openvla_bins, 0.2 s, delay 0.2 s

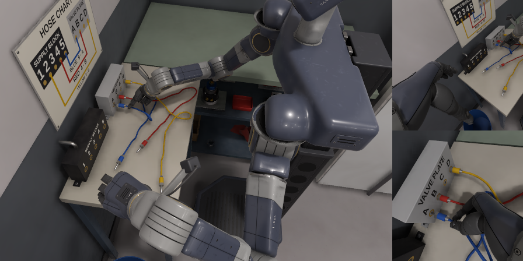R -268 -105 1149, -67 66 33, 0 -45 89, 0, tips 17 38 126, 17 54 126, 6 45 63, -10 43 55, -22 42 51. L -134 142 620, -4 37 93, 84 52 -17, 96, tips 15 12 123, 21 -106 124, 4 -106 125, -13 -107 122, -28 -104 102. Base. Camera 909, 5 -61 -79

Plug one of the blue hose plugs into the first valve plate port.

128 128 128 128 128 128 1 129 135 123 130 122 122 128 128 128 128 128 129 128 128 128 128 128 128 128 128 128 255 128 128 128 128 128 128 128 128 128 128 128 128 128 128 128 128 128 128
